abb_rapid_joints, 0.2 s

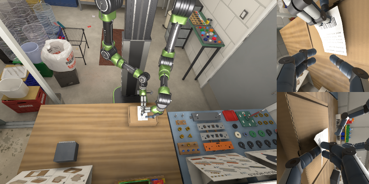R joints -48 -10 97 -18 -74 56, 450 -1 906, 88 -6 -48, 48 -3 88, 0, tips 0 -11 146, 12 3 144, -12 3 145. L joints -17 13 83 -2 -88 -91, 534 -4 936, -8 -62 -78, 33 72 -61, 30, tips 0 24 145, 12 -23 147, -12 -23 147. Torso joints 767. Base. Camera 921 -222 1853, -54 18 -82, 14 98 12
T_ROB_R: MoveAbsJ [-48.4,-10.2,96.8,-17.7,-73.9,55.6], vmax, fine, tool0;
T_ROB_R: g_MoveTo 0.0;
T_ROB_R: Set_thumb [0.0,-10.6,145.6];
T_ROB_R: Set_index [11.5,3.1,144.4];
T_ROB_R: Set_middle [-11.5,3.1,145.5];
T_ROB_L: MoveAbsJ [-17.0,13.2,83.1,-1.8,-87.7,-91.1], vmax, fine, tool0;
T_ROB_L: g_MoveTo 30.1;
T_ROB_L: Set_thumb [0.0,24.2,145.5];
T_ROB_L: Set_index [11.5,-22.9,146.6];
T_ROB_L: Set_middle [-11.5,-23.0,146.7];
Set_torso [767.2];
Set_base [0.0,0.0,0.0];

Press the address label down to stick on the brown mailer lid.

T_ROB_R: MoveAbsJ [-46.5,-9.0,97.8,-12.9,-78.6,52.0], vmax, fine, tool0;
T_ROB_R: Set_thumb [0.0,-7.7,144.6];
T_ROB_R: Set_index [11.5,-1.1,142.9];
T_ROB_R: Set_middle [-11.5,-0.6,143.9];
T_ROB_L: MoveAbsJ [-18.9,14.4,75.7,-2.0,-81.8,-89.8], vmax, fine, tool0;
T_ROB_L: Set_thumb [0.0,24.3,145.0];
T_ROB_L: Set_index [11.5,-22.8,146.2];
T_ROB_L: Set_middle [-11.5,-23.0,146.4];
Set_base [0.0,-0.1,0.0];
